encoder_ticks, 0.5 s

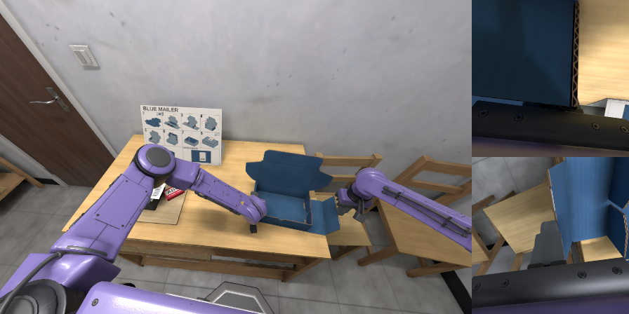R joints 80 67 79 99 -74 -84 61, 483 -353 84, 1 0 -100, 5 100 0, 0. L joints 87 7 52 95 -122 -71 133, 507 -8 29, 60 -2 -80, 5 100 1, 14. Torso joints 800. Base. Head 9 48. Camera 124 12 735, 66 10 -74, 16 -99 0
2957,2812,2948,3175,1212,1094,2739,0,3037,2129,2641,3124,664,1242,3557,14,800,0,0,2048,2150,2595

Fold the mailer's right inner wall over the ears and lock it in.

2947,2789,2939,3159,1204,1113,2737,55,3022,2120,2634,3105,648,1241,3569,13,799,0,0,2048,2150,2595
